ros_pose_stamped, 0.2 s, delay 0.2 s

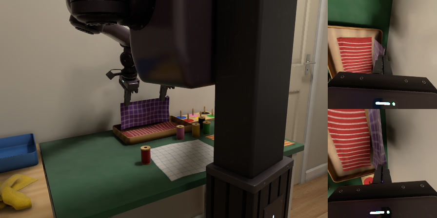R 553 -323 922, 33 -6 -94, 92 -19 34, 2. L 591 -147 922, 33 -7 -94, 92 -19 34, 2. Base. Camera -371 459 1164, 74 -63 -24, -66 -76 -2
right_pose: {position: {x: 0.5533, y: -0.3235, z: 0.9219}, orientation: {x: 0.762, y: 0.625, z: 0.112, w: 0.128}}
right_gripper: {position: 0.0021}
left_pose: {position: {x: 0.5910, y: -0.1472, z: 0.9221}, orientation: {x: 0.765, y: 0.621, z: 0.107, w: 0.134}}
left_gripper: {position: 0.0021}
base: {forward: 0.0000, left: 0.0000, turn_left: 0.000}

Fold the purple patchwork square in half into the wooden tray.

right_pose: {position: {x: 0.5464, y: -0.3217, z: 0.9092}, orientation: {x: 0.761, y: 0.625, z: 0.110, w: 0.134}}
right_gripper: {position: 0.0004}
left_pose: {position: {x: 0.5854, y: -0.1460, z: 0.9102}, orientation: {x: 0.762, y: 0.623, z: 0.114, w: 0.133}}
left_gripper: {position: 0.0000}
base: {forward: -0.0002, left: 0.0000, turn_left: 0.000}
